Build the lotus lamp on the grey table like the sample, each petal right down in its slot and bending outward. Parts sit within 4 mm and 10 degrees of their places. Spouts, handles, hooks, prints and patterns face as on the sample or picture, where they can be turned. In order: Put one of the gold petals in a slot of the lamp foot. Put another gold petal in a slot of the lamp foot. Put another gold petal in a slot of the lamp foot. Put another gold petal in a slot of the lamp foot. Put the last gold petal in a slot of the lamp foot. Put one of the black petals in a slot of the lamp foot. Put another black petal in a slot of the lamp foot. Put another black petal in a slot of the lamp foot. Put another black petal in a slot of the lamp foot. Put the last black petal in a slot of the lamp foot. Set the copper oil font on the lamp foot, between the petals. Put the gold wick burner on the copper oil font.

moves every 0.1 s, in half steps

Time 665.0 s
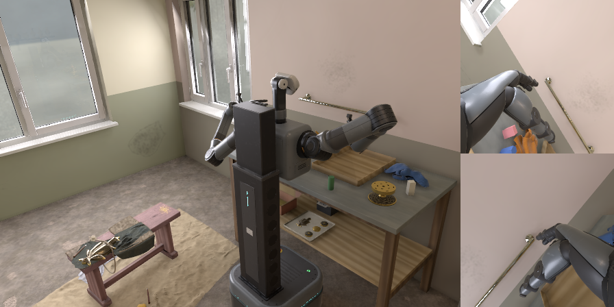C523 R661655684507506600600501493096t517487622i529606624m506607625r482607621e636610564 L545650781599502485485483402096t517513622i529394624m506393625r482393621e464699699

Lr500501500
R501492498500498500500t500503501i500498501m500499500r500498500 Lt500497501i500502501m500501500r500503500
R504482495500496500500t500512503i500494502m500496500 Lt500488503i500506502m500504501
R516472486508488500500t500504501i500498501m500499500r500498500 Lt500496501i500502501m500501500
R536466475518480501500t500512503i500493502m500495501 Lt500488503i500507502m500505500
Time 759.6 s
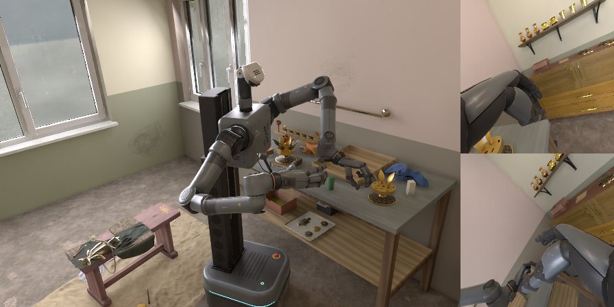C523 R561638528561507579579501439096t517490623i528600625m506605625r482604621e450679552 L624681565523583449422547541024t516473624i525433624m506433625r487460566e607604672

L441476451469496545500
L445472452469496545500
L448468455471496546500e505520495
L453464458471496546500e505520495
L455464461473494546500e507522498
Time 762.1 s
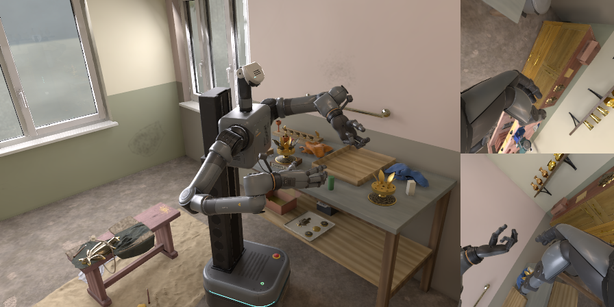C523 R561638528561507579579501439096t517490623i528600625m506605625r482604621e449679552 L614613541529481406476404512024t516473624i525433624m506433625r487460566e611620668

L549460526480470534500
L550464528481470532500
L541472524485476525500
L528482518489484518500
L514490510493490509500
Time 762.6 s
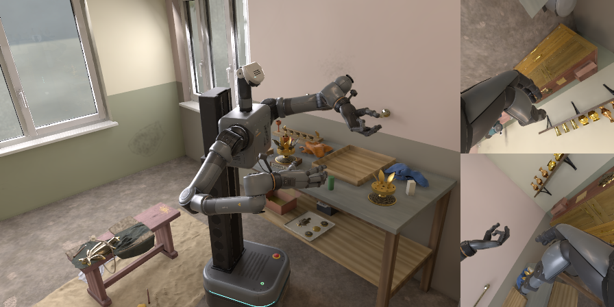C523 R561638529561507579579501439096t517490623i528600625m506605625r482604621e449679552 L625605548553479418497403523024t516473624i525433624m506433625r487460566e611619670

L505498504
hold
hold
L511496507496494507500
L524492517490488514500
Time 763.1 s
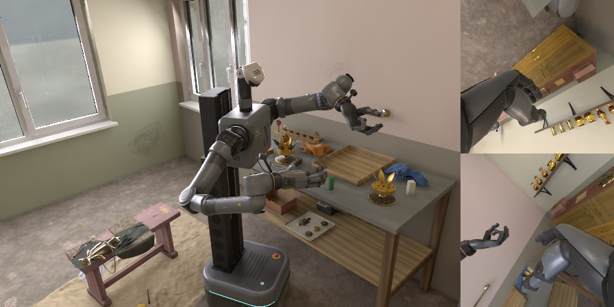C523 R561638528561506579579501439096t517490623i528600625m506605625r482604621e449679552 L627604549558479421500403526024t516473624i525433624m506433625r487460566e611619670

L543486533483478524500
L556482545475470530500
R502500501 L564484553470466533500
L565490557468468533500
L562498561466468532500
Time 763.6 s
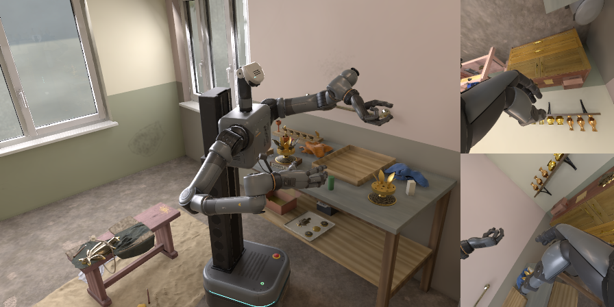C523 R561638528561506579579501439096t517490623i528600625m506605625r482604621e450679552 L643600562581482444515415550024t516473624i525433624m506433625r487460566e613622676

L562504563465470530500
L558510568463470529500
L557516572460472531500
L554522575460474531500
L552528581459474530500
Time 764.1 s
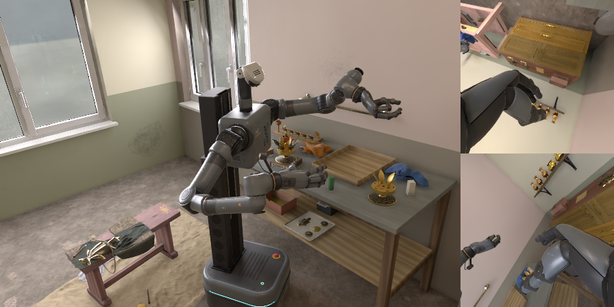C523 R561638528561507579579501439096t517490623i528600625m506605625r482604621e450679552 L659604582596493473518444580024t516473624i525433624m506433625r487460566e616631689

L546534587457476530500
L541538592455476529500e495550579
L539544598455476529500
L534548601454478531500
L530552604455480529500
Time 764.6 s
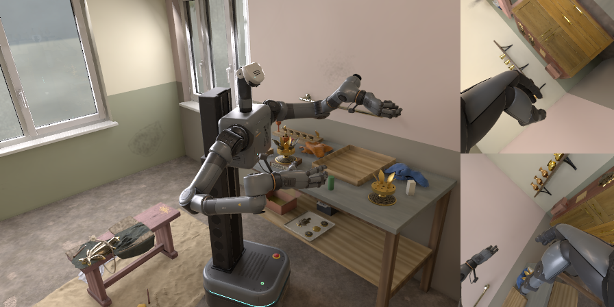C523 R561638528561507579579501439096t517490623i528600625m506605625r482604621e450679551 L670616608599513493509486599024t516473624i525433624m506433625r487460566e614645710

L526556609455480529500
L521558612455482529500
L516560614455482529500e438554591
L512560615455482527500e429552586
L508562621457480528500
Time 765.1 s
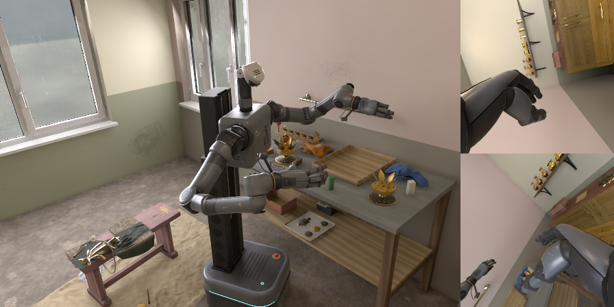C523 R561638528561507579579501439096t517490623i528600625m506605625r482604621e450679552 L675632639593537498490529595024t516473624i525433624m506433625r487460566e599661734

L503564623458480526500
L501562625458482526500e401586541
L498564628460480526500e397588526
L495564631462480525500
R500500500 L500500500500500500500
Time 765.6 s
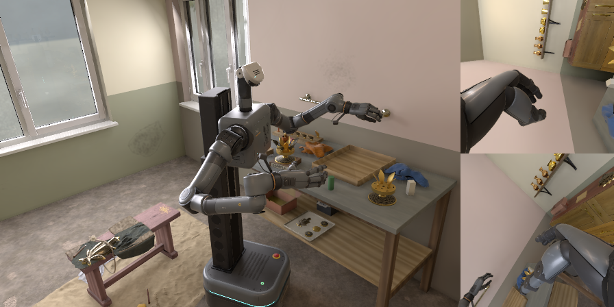C523 R561638528561506579579501439096t517490623i528600625m506605625r482604621e450679552 L674646664585553495472553580024t517473624i525433624m506433625r487460567e579676745

hold
hold
hold
hold
hold
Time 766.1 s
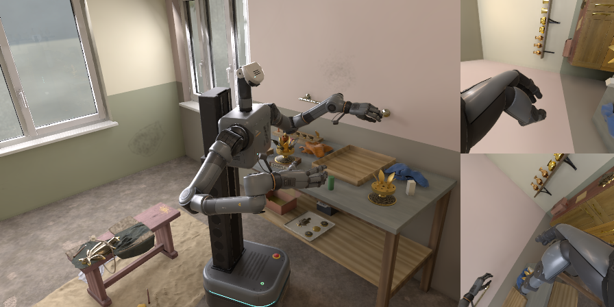C523 R561638528561507579579501439096t517490623i528600625m506605625r482604621e450679552 L674646665585553496471553580024t517473624i525433624m506433625r487460567e578677745

R500494500 L500496500
R500482500e500482500 L500482500e499480502
R500466500e499466502 L500466500e499462502
R499454502e500456500 L500454500e500454500
R499448502e501454496 L499448502e504454499
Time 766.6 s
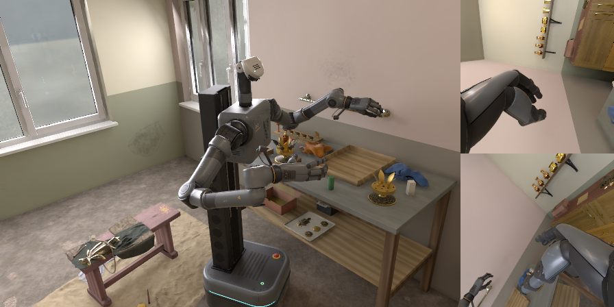C523 R561631528561506579579501439096t517490623i528600625m506605625r482604621e450672551 L674639665585553496471553580024t517473624i525433624m506433625r487460567e579670745

R500452500e501456496 L500452500e502456499
R500458500e500458500 L500458500e500458500
R500460500e500458500 L500458500e500458500
R500458500e500458500 L500456500e500458500
R500462500e499460502 L500462500e498460499
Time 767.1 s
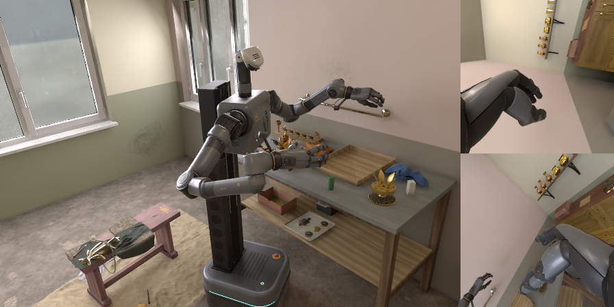C523 R561618529561507579579501439096t517490623i528600625m506605625r482604621e450660551 L674626665585553496471553580024t517473624i525433624m506433625r487460567e579658745

R500474500e498466506 L500474500e493466502
hold
hold
hold
hold
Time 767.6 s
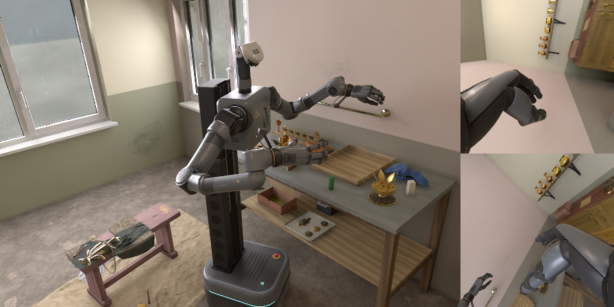C523 R561616528561507579579501439096t517490623i528600625m506605625r482604621e450656552 L674624665585553496471553580024t517473624i525433624m506433625r487460567e578654745

hold
B500500499
B500500491
B500500478
R499500498 L499500498 B500500461
R495500496 B500500447
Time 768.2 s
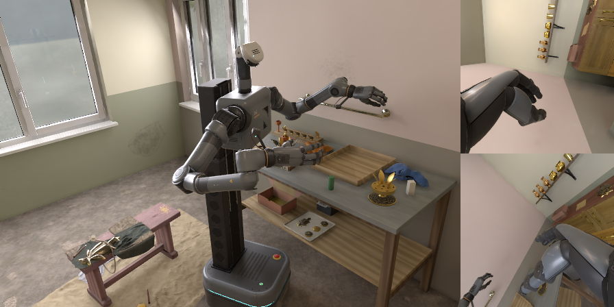C523 R554616525566507575575501434096t517490623i528600625m506605625r482604621e444656555 L675624656584553491476553581024t517473624i525433624m506433625r487460567e583654741

L498498493 B500500437
B500500431
B500500427
B500500426
B500500429
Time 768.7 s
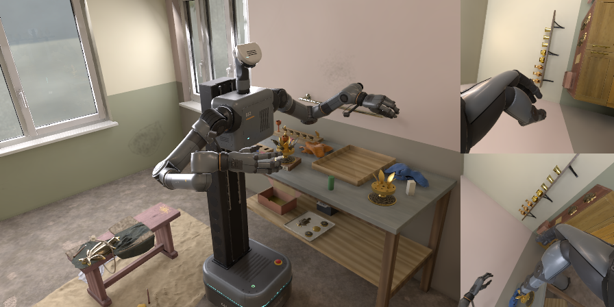C523 R519616516583507556556501417096t517490623i528600625m506605625r482604621e420656572 L669624610579553470497553585024t517473624i525433624m506433625r487460567e603654716

B500500434
B500500442
B500500453
L501500502 B500500468
B500500483
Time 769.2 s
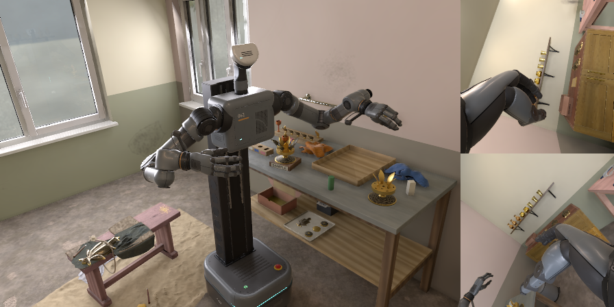C523 R492616514592506539539501408096t517490623i528600625m506605625r482604621e406656590 L657623579572553455513553584024t517473624i525433624m506433625r487460567e613654694

R504498501 L503500503
L503500505
hold
L500500500
R500500500
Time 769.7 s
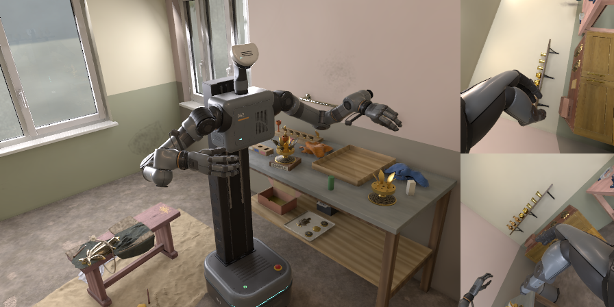C523 R490615515592507538538501407096t517490623i528600625m506605625r482604621e405656590 L657623577571553454515553584024t517473624i525433624m506433625r487460567e613654694

hold
hold
L501434502502502501500
L502376509506502502500e550430470
L500398529513504499500
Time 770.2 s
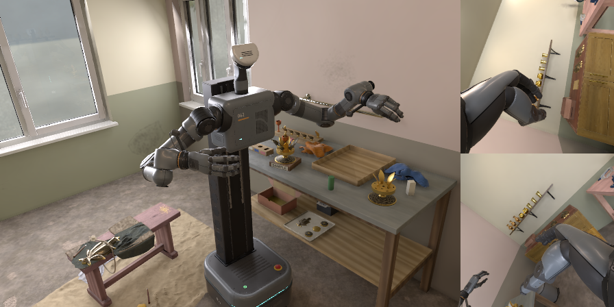C523 R491615515592507538538501407096t517490623i528600625m506605625r482604621e405656590 L657610577571554454515551585024t517474624i525433624m506433625r487460567e619647690

L504458555518506495500
L508496585524508490500
L512514607528510489500
L513522620530510488500
L512526624533510486500
